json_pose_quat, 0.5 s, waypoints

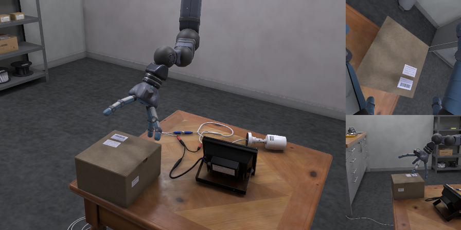R 508 71 182, 61 -11 -78, -18 -98 0, 150, tips 0 -112 127, 112 0 130, 0 112 130, -112 0 130. Camera 1224 638 678, -78 -45 -44, -52 86 4
{"arm": {"position": [0.508, 0.071, 0.182], "rotation": [0.031, 0.941, -0.084, 0.327], "gripper": 0.150, "thumb": [0.000, -0.112, 0.127], "index": [0.112, 0.000, 0.130], "middle": [0.000, 0.112, 0.130], "ring": [-0.112, 0.000, 0.130]}}

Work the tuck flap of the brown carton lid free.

{"arm": {"position": [0.504, 0.060, 0.171], "rotation": [0.039, 0.941, -0.111, 0.317], "thumb": [0.000, -0.113, 0.127], "index": [0.114, 0.000, 0.128], "middle": [0.000, 0.114, 0.128], "ring": [-0.114, 0.000, 0.128]}}
